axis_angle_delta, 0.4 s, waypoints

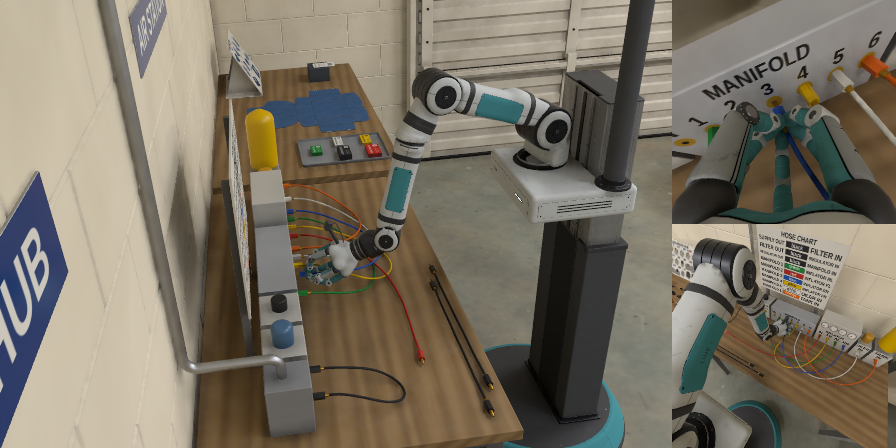R 729 53 61, 85 -19 -48, -52 -25 -82, 6, tips 0 -10 140, 10 -4 143, 9 7 142, -9 8 142, -11 -4 143. Base. Camera 805 1659 1118, -9 -87 -49, -99 13 -5

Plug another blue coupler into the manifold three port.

position: 0.6 0.0 0.2; gripper: 1.4; thumb: 0.0 1.5 -1.1; index: -3.1 1.1 -2.8; middle: -2.1 -2.4 -2.6; ring: 2.1 -2.4 -2.6; little: 3.1 1.2 -2.8
base: 0.0 0.0 0.0
